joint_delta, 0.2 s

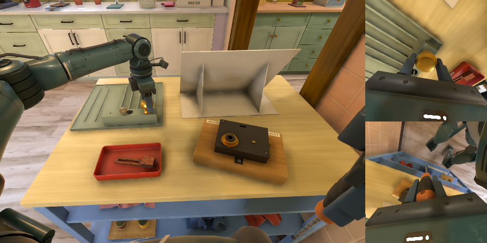R joints 130 42 -91 132 -51 89 33, 255 -121 265, -1 -1 -100, -83 55 0, 33. L joints 86 46 -86 73 87 -89 -18, 557 324 83, 1 0 -100, -71 -71 -1, 51. Torso joints 375. Base. Head 19 42. Camera 108 28 469, 70 25 -67, 33 -94 0

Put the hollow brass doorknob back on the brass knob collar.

R500500500500500500500467 L500500500500500500500489 B500500500 E499500
